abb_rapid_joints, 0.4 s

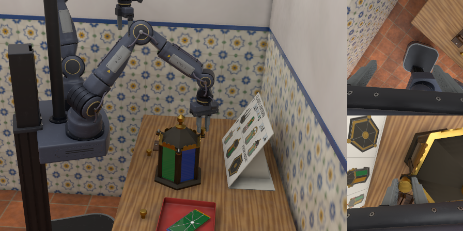R joints -27 49 -55 85 22 57 59, 531 -279 204, 0 0 -100, -100 -10 0, 25. L joints -7 -5 -10 88 -21 96 7, 341 349 472, 0 0 -100, 22 -98 0, 110. Torso joints 577. Camera -126 -1804 1040, 29 86 -43, 95 -31 4
T_ROB_R: MoveAbsJ [-27.1,49.4,-54.6,84.7,22.3,57.4,59.4], vmax, fine, tool0;
T_ROB_R: g_MoveTo 24.7;
T_ROB_L: MoveAbsJ [-7.5,-5.1,-10.3,87.5,-21.0,96.1,7.2], vmax, fine, tool0;
T_ROB_L: g_MoveTo 110.0;
Set_torso [576.8];

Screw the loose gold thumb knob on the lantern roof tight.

T_ROB_R: MoveAbsJ [-32.0,55.8,-66.2,84.7,34.4,61.4,101.5], vmax, fine, tool0;
T_ROB_R: g_MoveTo 34.7;
T_ROB_L: MoveAbsJ [-7.5,-5.1,-10.3,87.4,-21.0,96.2,7.2], vmax, fine, tool0;
